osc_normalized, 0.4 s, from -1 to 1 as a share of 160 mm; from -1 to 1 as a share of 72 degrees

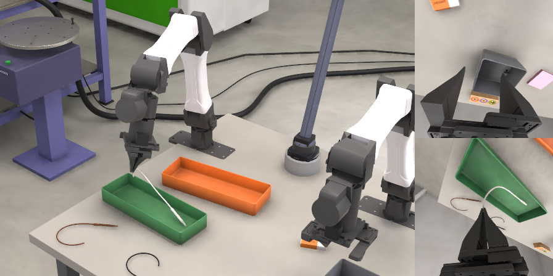R 418 -264 122, 32 2 -95, -66 72 -21, 2. L 397 294 114, 3 -1 -100, 0 100 -1, 75. Camera 1510 680 1055, -72 -48 -51, -56 83 1

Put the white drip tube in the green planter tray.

[0.002, -0.175, -0.439, -0.025, 0.065, -0.003, 0.96, 0.000, 0.000, 0.000, 0.000, 0.000, 0.000, -1.00]
